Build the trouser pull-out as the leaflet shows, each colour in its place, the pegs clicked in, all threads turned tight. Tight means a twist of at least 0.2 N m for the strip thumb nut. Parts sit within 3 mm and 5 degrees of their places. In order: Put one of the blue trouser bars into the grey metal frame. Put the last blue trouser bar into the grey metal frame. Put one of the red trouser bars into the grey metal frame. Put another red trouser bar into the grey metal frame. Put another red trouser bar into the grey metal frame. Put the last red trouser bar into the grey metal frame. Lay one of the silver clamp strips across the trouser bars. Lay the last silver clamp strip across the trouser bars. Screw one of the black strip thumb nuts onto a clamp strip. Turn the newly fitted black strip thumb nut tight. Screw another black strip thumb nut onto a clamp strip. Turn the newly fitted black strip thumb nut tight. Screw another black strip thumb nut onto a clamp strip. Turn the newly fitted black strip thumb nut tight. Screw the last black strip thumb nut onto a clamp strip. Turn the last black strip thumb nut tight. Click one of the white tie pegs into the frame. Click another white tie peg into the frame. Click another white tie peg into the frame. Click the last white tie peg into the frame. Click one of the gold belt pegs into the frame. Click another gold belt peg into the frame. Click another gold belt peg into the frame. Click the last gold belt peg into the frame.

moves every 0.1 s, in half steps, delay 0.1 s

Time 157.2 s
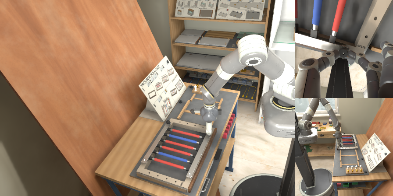C535 R551777551502600504542496590019t500477675i530598676m500519678r470598675e580633493

R502500502500614500500
R502502502500614500500e486556444
R500502500500614498500
R500500500500600498500t500506498m500492497r500499500
R500500502500554500500t500502500m500498500r500499500
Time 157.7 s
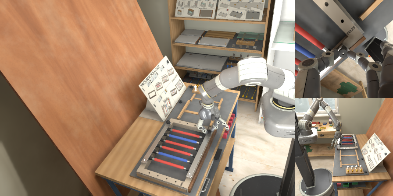C535 R551777551504600500599496513019t500476675i530598676m500519678r470598675e577644481

R502498502500516500500t500499500m500501500r500501500
R502498500t500497500m500502500r500501500
Rt500496500m500503500
Rt500496500m500504500
Ri500502499r500501499
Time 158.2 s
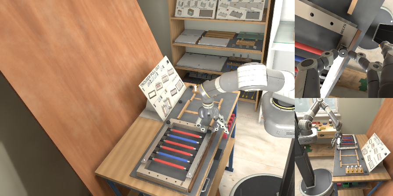C535 R551777551504600499599495488025t500473676i530598676m500521678r470598675e577647479

Rt500499500i500514492m500504500r500514492
R500500500500484500500i500520487r500516490
R500496500500440500500i500519487r500515490
R500492502500402500500i500512491r500511491
R500492502500388500500i500508493r500511491
